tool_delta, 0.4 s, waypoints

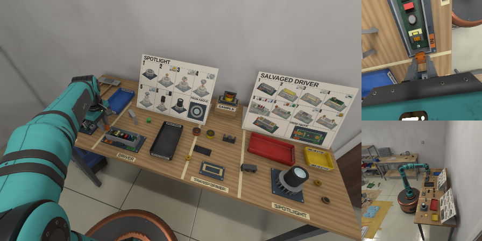R -352 602 525, 0 100 0, -32 0 -95, 21. Base. Camera 674, 2 73 69, 100 -2 0

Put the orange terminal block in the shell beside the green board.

R499501510500500500479 B500500500
